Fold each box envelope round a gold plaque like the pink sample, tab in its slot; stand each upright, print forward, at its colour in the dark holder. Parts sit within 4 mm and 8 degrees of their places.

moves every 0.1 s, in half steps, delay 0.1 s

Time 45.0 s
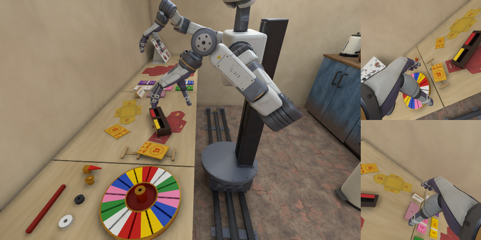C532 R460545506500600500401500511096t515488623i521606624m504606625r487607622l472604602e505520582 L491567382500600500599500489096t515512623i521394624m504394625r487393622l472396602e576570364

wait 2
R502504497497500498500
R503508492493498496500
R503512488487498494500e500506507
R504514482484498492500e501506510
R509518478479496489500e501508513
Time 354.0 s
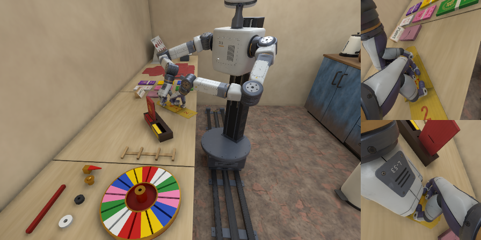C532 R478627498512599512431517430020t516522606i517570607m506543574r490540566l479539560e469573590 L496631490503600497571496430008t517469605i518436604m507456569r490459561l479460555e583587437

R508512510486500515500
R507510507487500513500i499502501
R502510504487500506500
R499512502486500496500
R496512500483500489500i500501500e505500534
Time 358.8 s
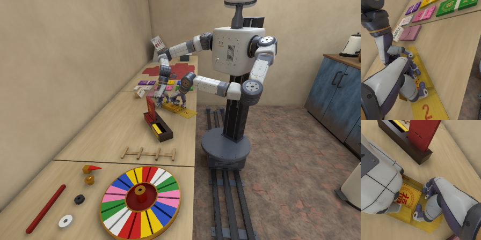C532 R472631500525597496431515429021t517521607i517572608m506543574r490540566l479539560e470573602 L497629490505600496571494430012t517472607i517434608m507457575r490460566l479461559e582585436

hold
R500500500
R496500500
R491500499 Li500499499
hold
hold
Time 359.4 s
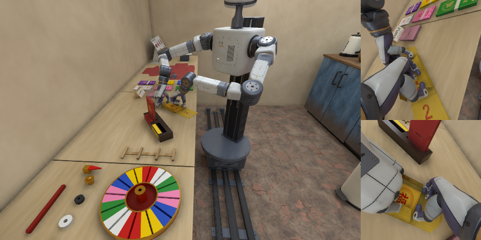C532 R471631500525597496431515429021t517521607i517572608m506543574r490540566l479539560e470573602 L497629490505600496571494430012t517472607i517434608m507457575r490460566l479461559e582585436

hold
R492500495 L502506501500498500500
R483498489501500498500 L502514501
R483498482 L503520499
R489500476 L501522498
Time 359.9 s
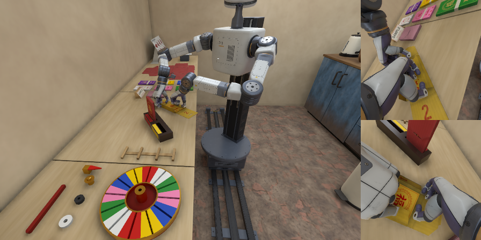C532 R469630499526597496431516429021t517521607i517572608m506543574r490540566l479539560e470573601 L497630490505600496572494430012t517472607i517434607m507457575r490460566l479461559e583586436

R501502475 L502524497i499500502
R509504478 L505528496
R517504485 Li499499504
R517504492 Li499498505
R514502500
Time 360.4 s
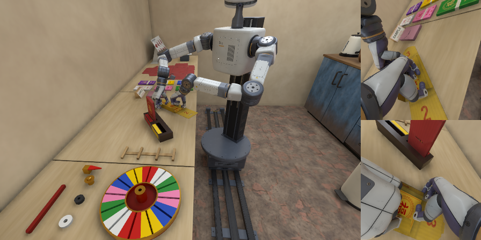C532 R470630494526596497431516429021t517521607i517572608m506543574r490540566l479539560e470574596 L497631490503600497572496430011t517472606i518435605m507457575r490460566l479461559e583587437

R510502506 Li498498506
R508502510 Li498497506
R506502509 Li498497506
R507502507 Li498496506
R507502507
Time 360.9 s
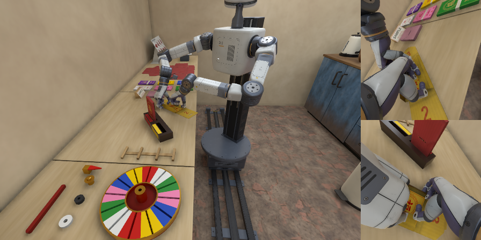C532 R473630495526597496431516429022t517521607i517574608m506543574r490540566l479539560e470574597 L496631490502600497572496430011t517472606i518436606m507457575r490460566l479461559e583587437

R506502509 Li498495507
R506502509i500495500 Li498494507
R507504507i500494499
R506506506i500492499 Li498493506
Ri501491498
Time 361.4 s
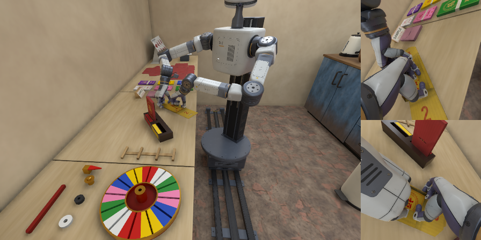C532 R474629496525597496431515429024t517521607i516577609m506543574r490540566l479539560e470574599 L497631490502600498572497430011t517472606i518436607m507457575r490460566l479461559e584587436

R504508505i501490498 Li498492506
Ri501491498
Ri501493499
R498502499500500500500i501492499 L498502499500500500500i497492507
Li497491507
